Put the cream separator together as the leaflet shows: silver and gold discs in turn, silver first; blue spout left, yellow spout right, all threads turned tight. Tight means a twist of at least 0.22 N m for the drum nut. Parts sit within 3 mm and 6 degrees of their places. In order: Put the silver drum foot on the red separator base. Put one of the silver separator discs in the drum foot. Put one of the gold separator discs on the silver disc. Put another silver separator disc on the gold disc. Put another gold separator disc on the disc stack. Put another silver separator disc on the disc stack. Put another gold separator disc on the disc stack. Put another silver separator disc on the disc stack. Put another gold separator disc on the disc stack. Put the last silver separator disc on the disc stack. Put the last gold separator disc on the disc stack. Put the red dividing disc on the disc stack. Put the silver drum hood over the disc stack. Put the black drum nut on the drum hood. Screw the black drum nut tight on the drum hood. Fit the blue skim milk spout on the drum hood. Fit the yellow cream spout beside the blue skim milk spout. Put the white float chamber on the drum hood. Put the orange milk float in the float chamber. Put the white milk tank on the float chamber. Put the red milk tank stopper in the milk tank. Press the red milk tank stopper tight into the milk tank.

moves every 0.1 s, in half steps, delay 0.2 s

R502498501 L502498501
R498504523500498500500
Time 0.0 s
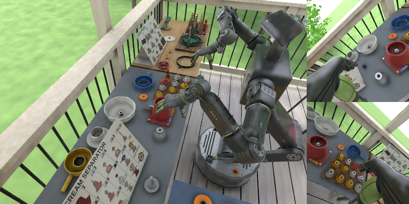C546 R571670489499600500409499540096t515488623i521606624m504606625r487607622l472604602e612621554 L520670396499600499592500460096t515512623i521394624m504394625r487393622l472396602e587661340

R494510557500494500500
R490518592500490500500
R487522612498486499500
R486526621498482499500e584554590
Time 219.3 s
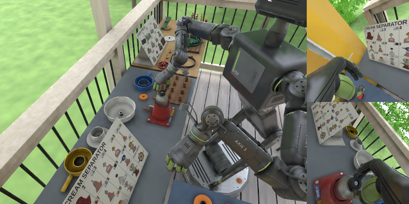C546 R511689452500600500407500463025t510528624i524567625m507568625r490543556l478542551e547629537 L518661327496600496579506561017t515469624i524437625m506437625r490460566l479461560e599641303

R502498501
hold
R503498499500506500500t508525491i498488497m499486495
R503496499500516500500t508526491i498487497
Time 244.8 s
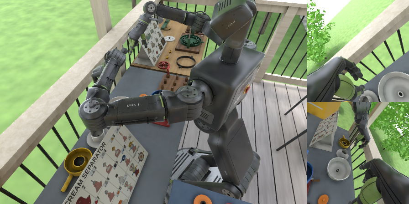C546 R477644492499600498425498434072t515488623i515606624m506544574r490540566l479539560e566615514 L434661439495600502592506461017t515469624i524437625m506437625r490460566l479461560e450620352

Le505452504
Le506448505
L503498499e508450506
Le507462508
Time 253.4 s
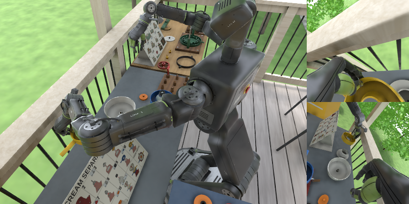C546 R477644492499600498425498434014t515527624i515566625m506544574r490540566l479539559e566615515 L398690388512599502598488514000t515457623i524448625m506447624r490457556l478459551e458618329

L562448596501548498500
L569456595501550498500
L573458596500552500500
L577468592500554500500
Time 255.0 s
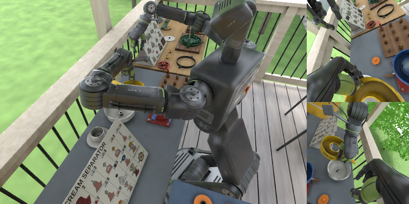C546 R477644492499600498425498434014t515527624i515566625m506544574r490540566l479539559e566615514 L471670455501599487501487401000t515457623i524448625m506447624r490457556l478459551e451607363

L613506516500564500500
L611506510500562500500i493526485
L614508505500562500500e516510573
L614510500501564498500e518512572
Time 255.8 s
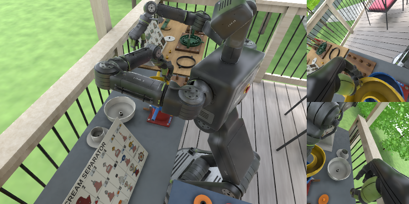C546 R477644492499600498425498434014t515527624i515566625m506544574r490540566l479539559e566615515 L518674460490599492420487441000t515457623i524448625m506447624r490457556l478459551e455612392

L521500496
L508498497500502500500
L501498498
hold
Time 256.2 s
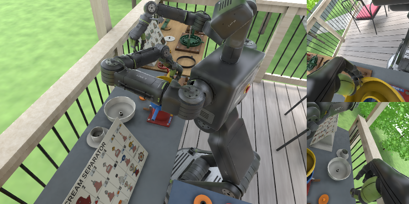C546 R477644492499600498425498434014t515527624i515566625m506544574r490540566l479539559e566615514 L527676460489599494412487454000t515457623i524448625m506447624r490457556l478459551e459614400

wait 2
L499498497
L497498497
hold
L502498496
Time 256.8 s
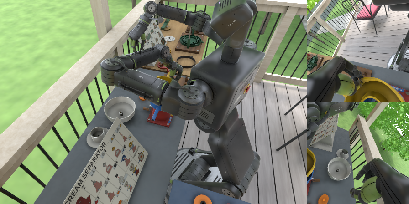C546 R477644492499600498425498434014t515527624i515566625m506544574r490540566l479539559e566615515 L527676460489599494412487454000t515457623i524448625m506447624r490457556l478459551e459614400

hold
hold
L498504499504500495500
L495514502508500493500
L496524500507500494500
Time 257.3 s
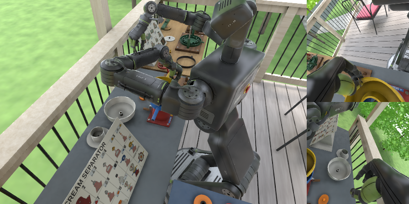C546 R477644492499600498425498434014t515527624i515566625m506544574r490540566l479539559e566615514 L527676459489599494412487454000t515457623i524448625m506447624r490457556l478459551e459614400

L500532500e497520497
L501542498e499518502
L502548496
L503540499
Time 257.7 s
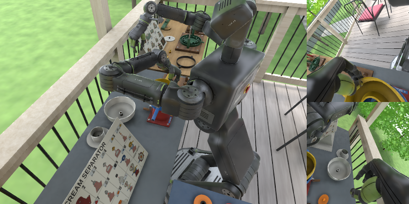C546 R477644492499600498425498434014t515527624i515566625m506544574r490540566l479539559e566615514 L526681460493600498412493454000t515457623i524448625m506447624r490457556l478459551e457619398

L503528499t509455468i493526484
L501512498
hold
hold
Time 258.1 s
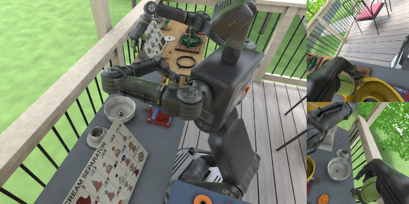C546 R477644492498600498425498434014t515527624i515566625m506544574r490540566l479539559e566615514 L526690460493600498412493454000t515457623i524448625m506447624r490457556l478459551e458624399

hold
L501498498
L503500499500498500500
L503502499
L501504498
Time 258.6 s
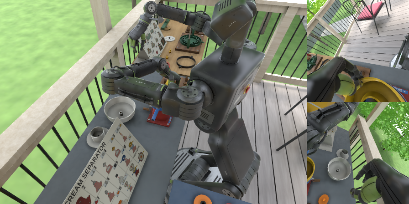C546 R477644492499600498425498434014t515527624i515566625m506544574r490540566l479539559e566615514 L526691460493600498412493454000t515457623i524448625m506447624r490457556l478459551e458624398

L501506498
L501508498
L502508496
L502506496
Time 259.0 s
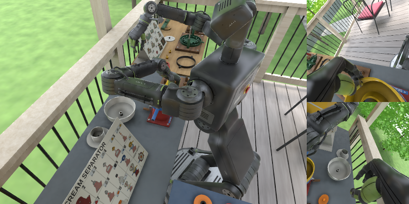C546 R477644492499600498425498434014t515527624i515566625m506544574r490540566l479539559e566615514 L526692460493600498412493453000t515457623i524448625m506447624r490457556l478459551e458625398

L501506498
L501498498
hold
hold
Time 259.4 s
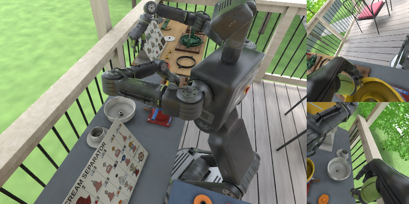C546 R477644492499600498425498434014t515527624i515566625m506544574r490540566l479539559e566615514 L526694460493600498412493453000t515457623i524448625m506447624r490457556l478459551e458626399

hold
hold
hold
Lt505470484i495516492m499515491
Lt501495498i499503499m500503499
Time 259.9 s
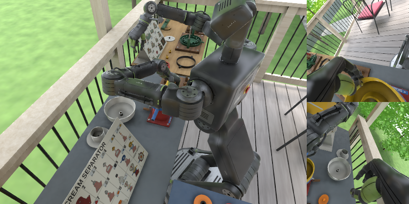C546 R477644492499600498425498434014t515527624i515566625m506544574r490540566l479539559e566615514 L526694460493600498412493453000t515457623i524448625m506447624r490457556l478459551e458626398

Lt500502500i500498500m500498500
Lt500503499i497495500m500496500
Lt500508499i499492500m500492500r500501501l500501501
Lt500510500i499490500m500490500r500501502l501502503
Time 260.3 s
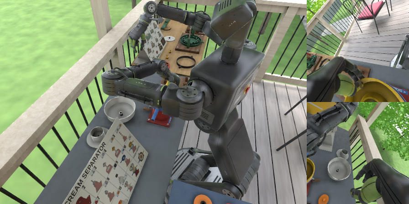C546 R477644492499600498425498434014t515527624i515566625m506544574r490540566l479539559e566615514 L526694460493600498412493453000t515460624i525447625m506446625r490457556l478459551e458626398

Lt500508501i499494501m501495501r500502506l501502505
Lt500503501r500501504
L503488499r500503504
L503460499r500502503l500500502
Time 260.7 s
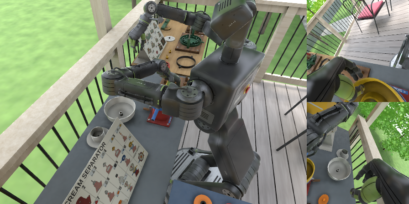C546 R477644492499600498425498434014t515527624i515566625m506544574r490540566l479539559e566615514 L526694460493600497412493453017t515469624i524438625m506437625r490459560l479461555e458626399

L496440494500498500500t500509500i500490500m500490500r500501503
L482440487500496500500t500521500i500478500m500478500r500500502l500500502
L458448477500494500500t500532500i500468500m500468500l500500502
L427460463501492498500t500529500i500472500m500472500r500499502e471480419
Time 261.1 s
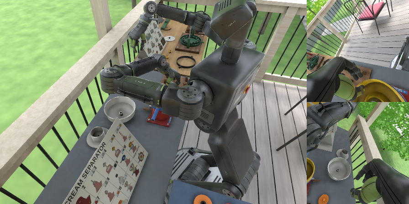C546 R477644492499600498425498434014t515527624i515566625m506544574r490540566l479539559e566615514 L525685460493600497413493452025t515473624i524434626m507433625r490461564l479461557e457623398

L401472451501488498500
L392486443501486498500
L389496444501484498500
L391510445501484498500e494512396
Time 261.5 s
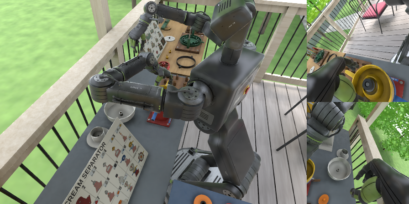C546 R477644492498600498425498434014t515527624i515566625m506544574r490540566l479539559e566616514 L508678452494600498416494445088t515505625i524402626m507402626r490460566l478461559e452618381

L392518447500482500500e501510404
L392524447500480500500e507510411
L395532446501480498500
L395534446501480498500
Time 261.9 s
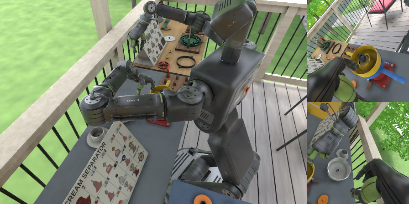C546 R477643492499600498425498434014t515527624i515566625m506544574r490540566l479539559e566615514 L484680440496600498424496435090t515506624i524401626m507401626r490460566l478461559e450621357

L398538450500480500500
L399542451500480500500
L401546451500482500500e510514472
L403552452503482499500e509514480
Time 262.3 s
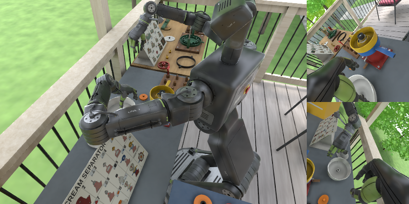C546 R477644491499600498425498434014t515527624i515566625m506544574r490540566l479539559e566615514 L461689428498600499435497424090t515506624i524401626m507401626r490460566l478461559e453625342

L402556454503482499500e503514493
L405560453500484500500e501522503
L409558455502484501500
L412562456502486501500
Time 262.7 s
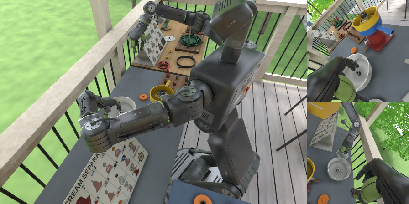C546 R477644492499600498425498434014t515527624i515566625m506544574r490540566l479539559e566615515 L439701418500600500446500416090t515506624i524401626m507401626r490460566l478461559e455628336

L419562460499490502500
L437552470499492502500
L459536479
L483514490
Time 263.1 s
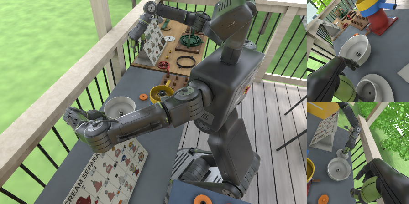C546 R477644491499600498425498434014t515527624i515566625m506544574r490540566l479539559e566615514 L420714408500600500454500411090t515506624i524401626m507401626r490460566l478461559e454635340

L497500497499498502500
hold
hold
hold
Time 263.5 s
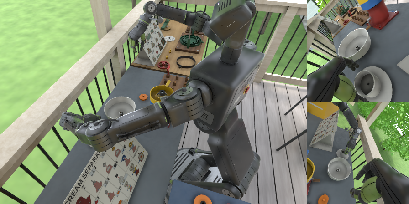C546 R477644492499600498425498434014t515527624i515566625m506544574r490540566l479539559e566615515 L416718407500600500455500411090t515506624i524401626m507401626r490460566l478461559e454639344

hold
L504496502
L505496504
hold
hold
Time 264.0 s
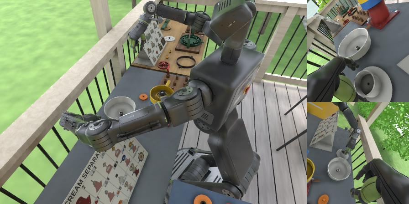C546 R477644492499600498425498434014t515527624i515566625m506544574r490540566l479539559e566615514 L416718407500600500455500411090t515506624i524401626m507401626r490460566l478461559e454639344

hold
L503516503
L504534506500502500500
L504542506e499524532
L504538502e499520528
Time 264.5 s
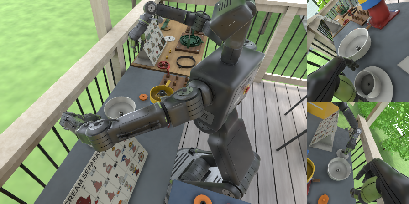C546 R477644492499600498425498434014t515527624i515566625m506544574r490540566l479539559e566615514 L416719407500600500455500410090t515506624i524401626m507401626r490460566l478461559e454639344

L504526500
L504514500
L502504501
hold
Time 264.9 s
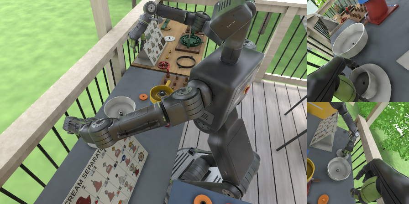C546 R477644492499600498425498434014t515527624i515566625m506544574r490540566l479539559e566615514 L416728408500600500455500411090t515506624i524401626m507401626r490460566l478461559e454644349

hold
hold
Lt500495500i500504500m499504500
hold
Lt500495500m500504500
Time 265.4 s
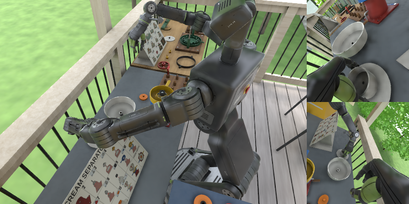C546 R477644492499600498425498434014t515527624i515566625m506544574r490540566l479539559e566615514 L416729408500600500455500411090t515506624i524401626m507401626r490460566l478461559e454644350

Lt500496500i500503500m500504500
Lt500495500i500503500m500505500
Li500503500
Lt500496500i500503500m500505500
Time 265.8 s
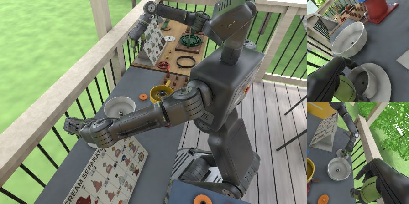C546 R477644492499600498425498434014t515527624i515566625m506544574r490540566l479539559e566615514 L416729408500600500455500411078t515499625i524406626m506407626r490460566l478461559e454644350

Lt500496500i500503500m500505500
Lt500501500i500503500m500500499
Li500499500m500499500
Lt500493500i500501500m500503499
Lt500485500i500505500m500507500r500500497l501500498
Lt500480499i499508500m500510499
Li499508500r500500497l501499497
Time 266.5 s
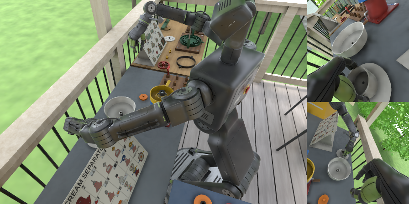C546 R477644492499600498425498434014t515527624i515566625m506544574r490540566l479539559e566615514 L416729408500600500455500411071t515496624i524409626m506410625r490460566l478461559e454644350

Lt501482499i499509500m500511499r500500497
Lr500500497l500500498
Lr500500497l500500498
Lr500500497l500500498
hold
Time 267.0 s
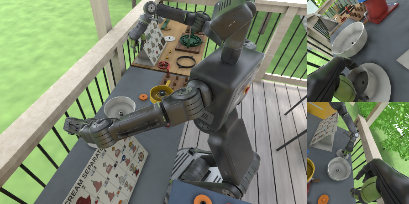C546 R477644492499600498425498434014t515527624i515566625m506544574r490540566l479539559e566615514 L416729408500600500455500411069t515495624i524410625m506411625r490460561l479460556e454644350

L504478500m500510499r500499497l500499498
L504444500
L505408502
L513384506500498500500r499499499l500499498
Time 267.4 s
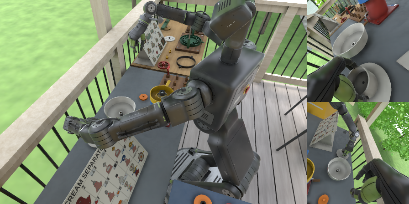C546 R477644492499600498425498434014t515527624i515566625m506544574r490540566l479539559e566615514 L416726408500600500455500411069t515495624i524411625m506411625r491459558l479459553e454644349

L526374511e502440457
L537372516501498498500e505442460
L550380525501496498500r500498499e506452468
L562390532
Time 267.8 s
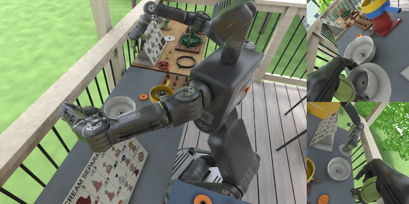C546 R477644492499600498425498434014t515527624i515566625m506544574r490540566l479539559e566615515 L420702410499600500456500410069t515495624i524410625m506411625r490458556l478458551e454632339

L576402541500498500500
L587416545500496500500
L598428550
L605442554499496497500
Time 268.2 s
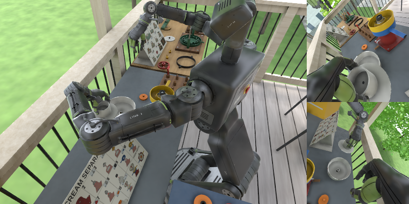C546 R477644492499600498425498434014t515527624i515566625m506544574r490540566l479539559e566615514 L434680417499600500458500409069t515495624i524410625m506411625r490457556l478458550e456623332

L610456558499496497500e492478523
L614470560501496498500
L615480560
L617488561501496498500
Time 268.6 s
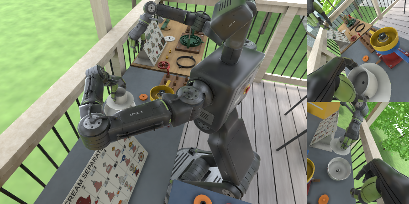C546 R477644492499600498425498434014t515527624i515566625m506544574r490540566l479539559e566615514 L456669429499600500460500408069t515495624i524410625m506411625r490457556l478458550e455619334

L615496560e481486572
L618504559500496500500e483482591
L616512559e486484599
L614516558e494490611
